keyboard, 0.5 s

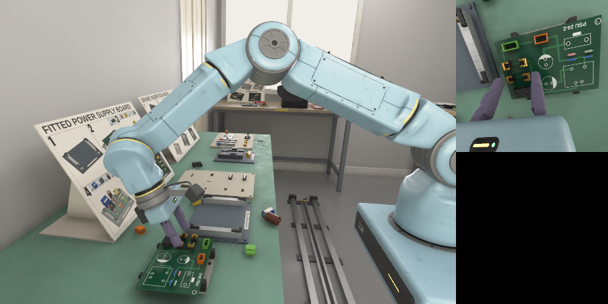R -97 334 487, 42 91 -5, -13 0 -99, 48. Camera 383, 1 29 96, 100 -2 0

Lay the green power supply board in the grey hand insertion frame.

> d1 f7 w2 x40
